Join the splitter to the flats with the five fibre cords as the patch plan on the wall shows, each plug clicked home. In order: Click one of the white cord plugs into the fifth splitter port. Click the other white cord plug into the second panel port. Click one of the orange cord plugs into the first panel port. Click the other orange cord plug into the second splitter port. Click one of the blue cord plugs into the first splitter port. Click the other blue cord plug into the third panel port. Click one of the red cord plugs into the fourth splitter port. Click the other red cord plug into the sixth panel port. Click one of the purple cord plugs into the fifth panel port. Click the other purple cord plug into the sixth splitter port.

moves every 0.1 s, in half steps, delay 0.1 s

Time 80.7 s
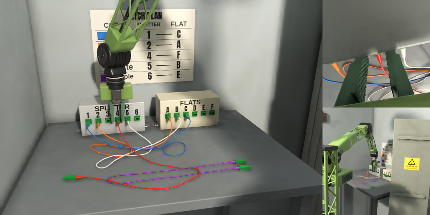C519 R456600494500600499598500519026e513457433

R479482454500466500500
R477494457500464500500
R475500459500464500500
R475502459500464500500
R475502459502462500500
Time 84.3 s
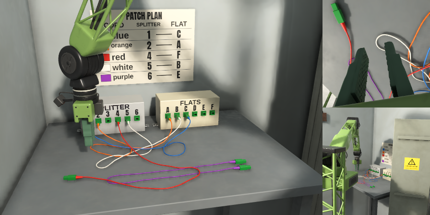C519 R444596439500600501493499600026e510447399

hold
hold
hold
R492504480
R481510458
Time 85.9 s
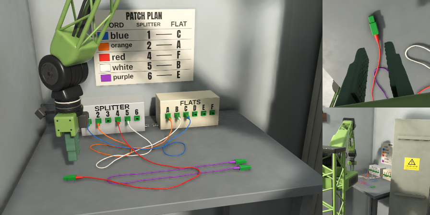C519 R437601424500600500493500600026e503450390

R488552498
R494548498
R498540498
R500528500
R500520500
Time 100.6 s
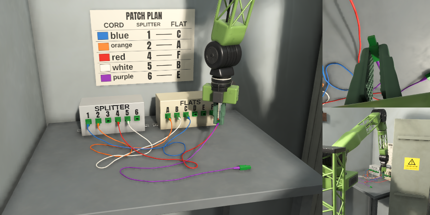C519 R545599480500600500594500465011e567428444

R487494548502462500500
R487498548500464500500
R487500548500466500500
R489506546500470500500
R491514544502474500500
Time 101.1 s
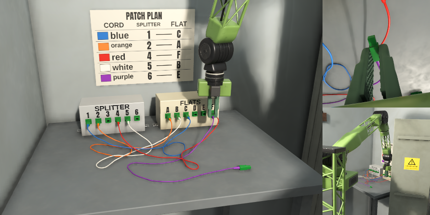C519 R542598494500600500600500499011e569432448

R491520542502480500500
R493524538500484500500
R495522530500488502500
R496516520
R498506510500498500500
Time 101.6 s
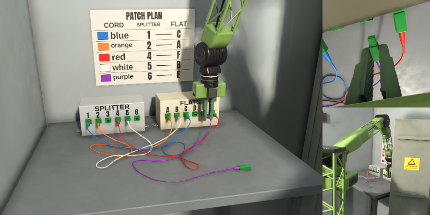C519 R539603504500600500598500517011e569440453

R498502502
hold
hold
R500500506
R500500512502498500500
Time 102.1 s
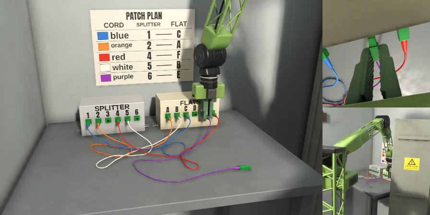C519 R539604505500600500598500518011e569442453

R500500514
R498500514
R496500514
R496500516
R496498518500500500500
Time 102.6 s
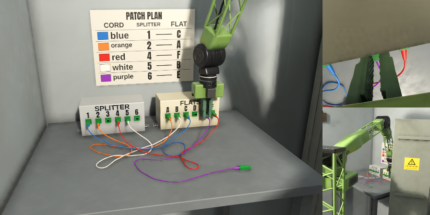C519 R539604509500600500598500519011e569443454

R496498520
R496500518
R496500516
hold
hold
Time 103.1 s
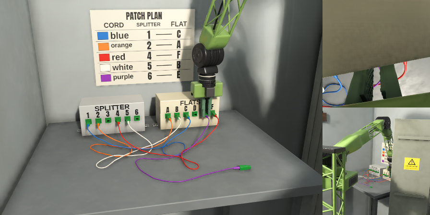C519 R539604511500600499598500519011e569445455

R496500508
R498500502
R500500500
R500500498
hold
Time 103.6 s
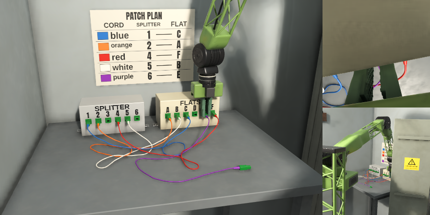C519 R539604511500600500598500519011e569444455

hold
R500500500500500500515
hold
hold
R500500500
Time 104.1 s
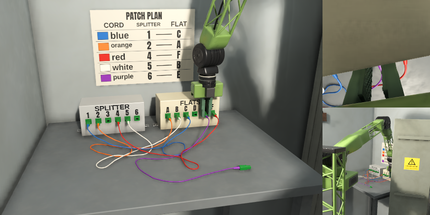C519 R538604511500600501598500519019e569444455

hold
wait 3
R502480492
R506460480500502500500
R507454460500514500500
R511468444500526500500
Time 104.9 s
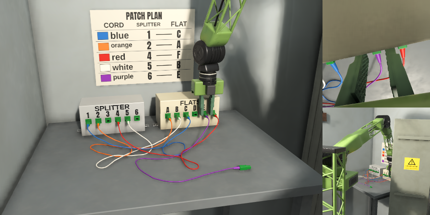C519 R539600509500600501598500518026e570440453

R511484438500534500500
R511496438500536500500
R511504442498536500500
R513506442498536500500
R513504440500538500500
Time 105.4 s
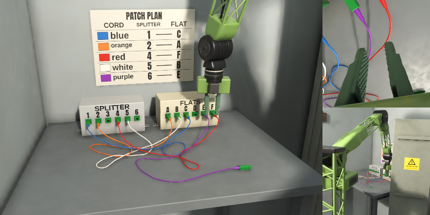C519 R542596493500600501599500489026e569430447

R511504438500538500500
R509504440498536500500
R511504440498536498500
R513504440500536498500
R511504440500536500500
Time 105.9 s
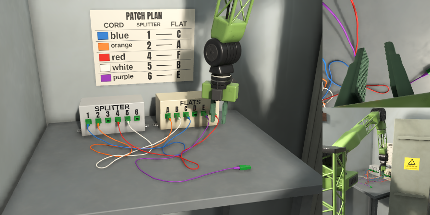C519 R545597476500600500589500455026e566425442

R511504440498538500500
R511504440498538500500
R511504440500536500500
R511504442500536500500
R511504440500536500500
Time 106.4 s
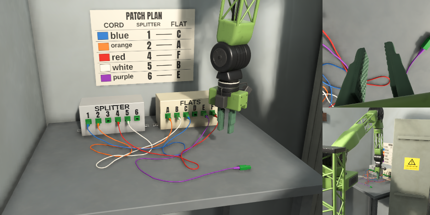C519 R548598460500600500568500427026e563422437

R511504440500536500500
R511504440498536500500
R511504442498536500500
R509504446500532500500
R507504454500528500500
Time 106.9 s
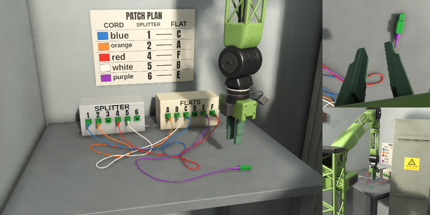C519 R551599444500600500539500408026e559421433

R507504466500522500500
R505502476500516500500
R502500486
R500500496498502500500
hold
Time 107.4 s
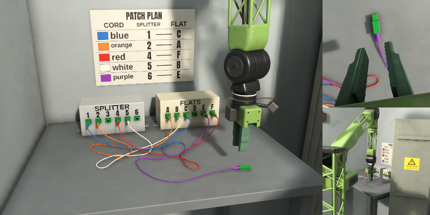C519 R552600435500600501522501402026e555421430

hold
R510494506500506500500
R520490516500514500500
R529486523500518500500
R529486523500518500500
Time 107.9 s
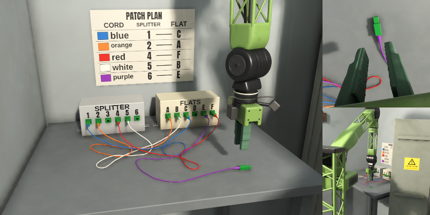C519 R554599437500600500517500401026e558420432

R524488517500516500500
R516492512500512500500
R508496508
hold
hold
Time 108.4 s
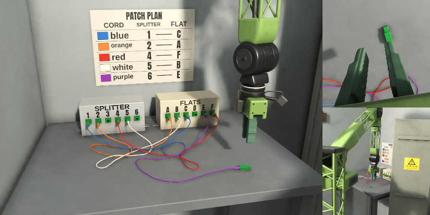C519 R560596441500600500505500400026e564417434

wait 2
B500500501
B500500509
B500500520
B500500525
B500500517
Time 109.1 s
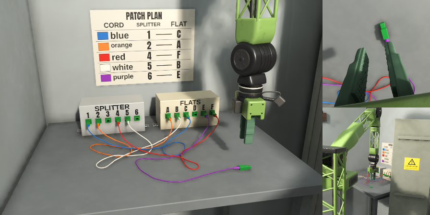C519 R556596438500600500508500400026e561417432

hold
hold
hold
hold
R506516500
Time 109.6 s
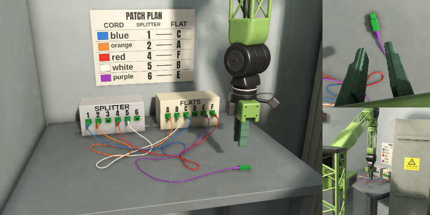C519 R552596435500600500511500401026e557417429

R512534500
R514548500
R514554500
R510554500
R504550500
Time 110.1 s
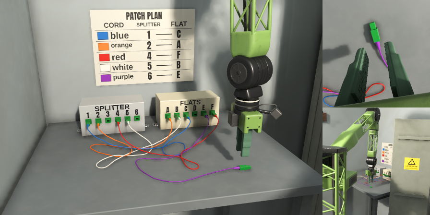C519 R555605435500600500511500401026e555426434

R500540500
R500532500
R500524500
R500516500
R500508502
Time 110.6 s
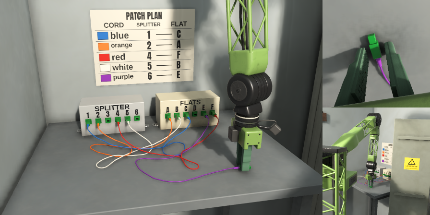C519 R555616435500600500511500401026e552437439

hold
R500500500
R500500500500500500474
hold
hold
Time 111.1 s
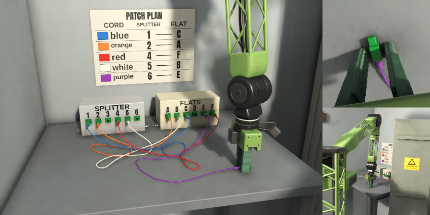C519 R555617435500600500511500401022e552438440

hold
hold
hold
hold
hold
R498478500500494500500
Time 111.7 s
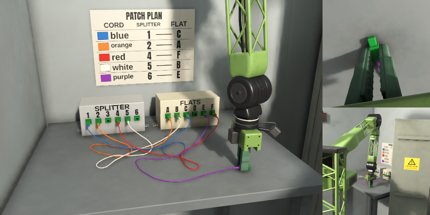C519 R555617435500600500511500401011e552438440

R496454502500486500500
R482440510500476500500
R466442521500468500500
R447458531500464500500
R437476537500462500500
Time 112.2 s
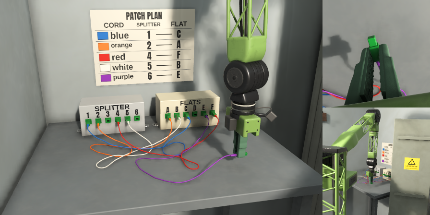C519 R551606438500600500527500404011e554427434

R429490544500462500500
R427494546500462500500
R427494546500462500500
R425494546500462500500
R425494546500462500500
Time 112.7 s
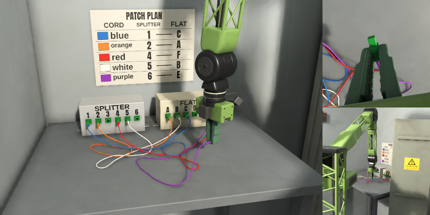C519 R533602449501600500560499420011e550426429

R427494546502462502500
R427494546502462502500
R427492546500464502500
R427494546500464500500
R427496546500462500500
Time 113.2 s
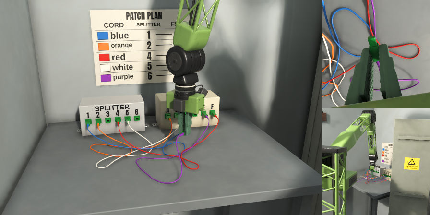C519 R513600462500600500584500446011e544430428

R425494546500462500500
R427492546500462502500
R427494546502462502500
R427494546502462502500
R429494544500464500500
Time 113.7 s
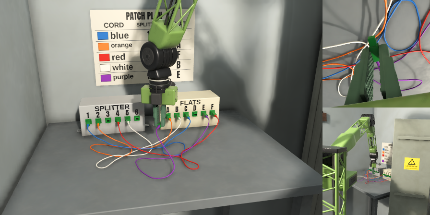C519 R493598474500600500598500479011e537439428

R435498543500466500500
R445506545500470502500
R457516545500474502500
R473522543502480500500
R485526538502484500500
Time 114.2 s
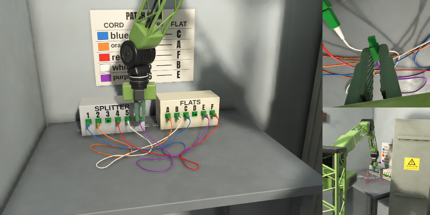C519 R476599486500600500600500509011e532451431

R491520530500488502500
R496516520
R498508510500498500500
hold
hold
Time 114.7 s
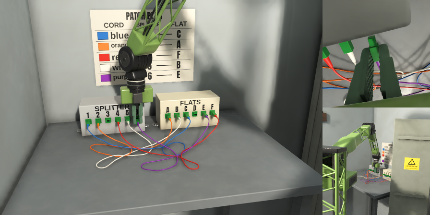C519 R474604493500600500598500519011e532459434

hold
R502500506502500500500
R504502512
R502502514
R498500514
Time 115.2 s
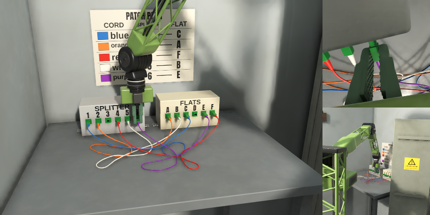C519 R474604495500600501598500519011e532460435

R496500514
R496500516
R496498518
R496498518
R496500518
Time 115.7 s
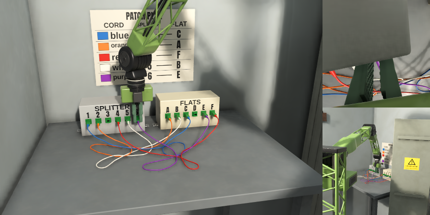C519 R474604498500600500598500519011e532463436

R496500516
hold
hold
R498500508
R498500502
